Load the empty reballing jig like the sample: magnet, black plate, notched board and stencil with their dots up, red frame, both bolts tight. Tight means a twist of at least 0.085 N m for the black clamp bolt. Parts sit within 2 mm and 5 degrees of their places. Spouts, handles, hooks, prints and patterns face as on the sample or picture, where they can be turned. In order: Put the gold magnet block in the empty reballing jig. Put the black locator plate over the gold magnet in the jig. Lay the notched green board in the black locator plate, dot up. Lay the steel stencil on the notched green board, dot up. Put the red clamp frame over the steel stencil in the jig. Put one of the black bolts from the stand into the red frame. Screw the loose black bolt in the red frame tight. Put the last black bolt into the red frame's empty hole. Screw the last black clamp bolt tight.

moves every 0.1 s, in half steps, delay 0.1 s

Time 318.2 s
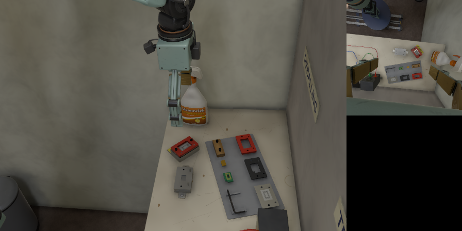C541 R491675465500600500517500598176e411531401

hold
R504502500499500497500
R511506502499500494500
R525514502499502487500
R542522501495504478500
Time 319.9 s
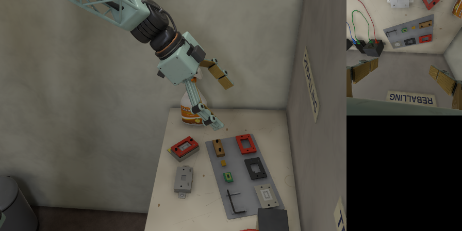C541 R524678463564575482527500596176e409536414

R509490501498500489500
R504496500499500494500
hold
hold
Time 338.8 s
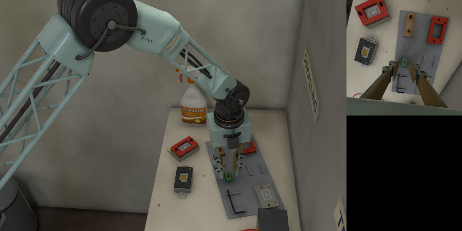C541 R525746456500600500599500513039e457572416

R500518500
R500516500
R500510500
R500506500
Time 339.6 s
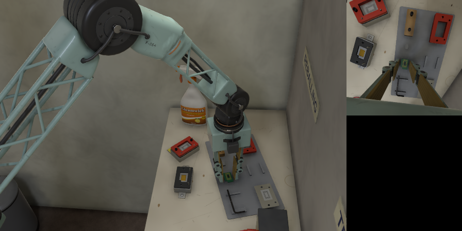C541 R525749456500600500599500513036e459575417

hold
hold
R500496500
R500488500
R497472501
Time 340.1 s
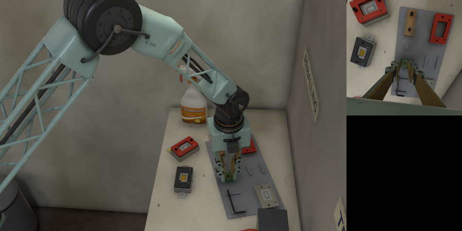C541 R525748456500600500599500513026e458574416

R490462501500502500500
R469458500500506500500
R445466501499512502500
R421478502499518502500
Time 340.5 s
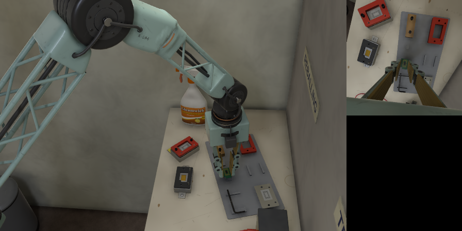C541 R520741456500600500599499510026e452567415

R405492504499520502500
R396498503499520502500
R396500503499520502500
R409500502501518503500
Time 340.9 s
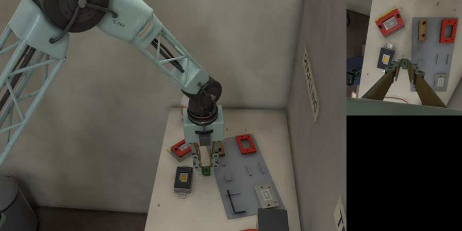C541 R500739457501600500600499496026e441558417

R426502501501516503500
R452504501500512504500
R474506500
R493508500
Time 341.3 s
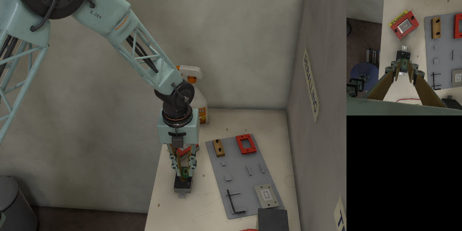C541 R487740457501600500599499485026e436555419

R500506500
R502504501
hold
hold
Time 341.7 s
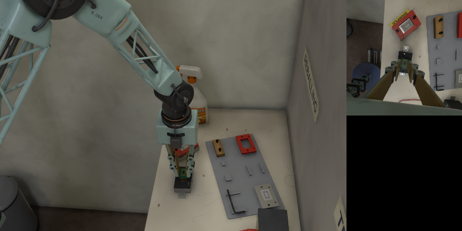C541 R486741457500600500599500485026e437556419

hold
R500502500
R501504498
R501508498
R498512499
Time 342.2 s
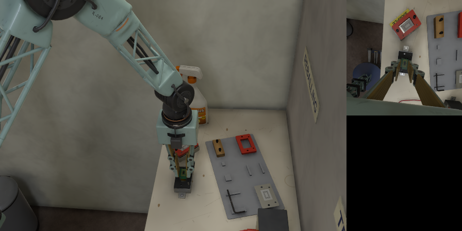C541 R486741457500600500599500485026e438556419

R500514500
R500512500
R500510500
R500508500
